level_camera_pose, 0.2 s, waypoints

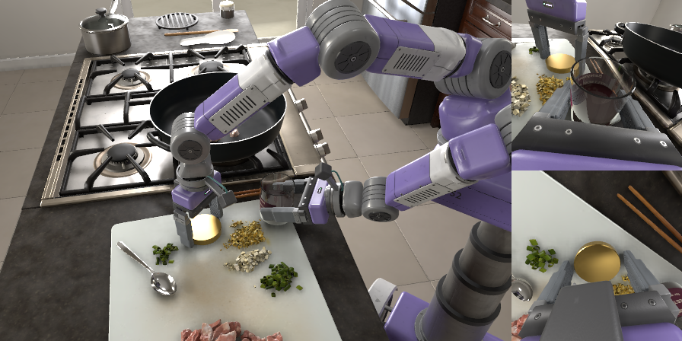R -118 661 618, 0 100 0, 54 0 84, 88. L 32 638 667, -91 29 31, 32 0 95, 75. Camera 691, -1 64 77, 100 1 0
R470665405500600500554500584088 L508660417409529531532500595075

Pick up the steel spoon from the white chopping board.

L508660417409529531532500595065
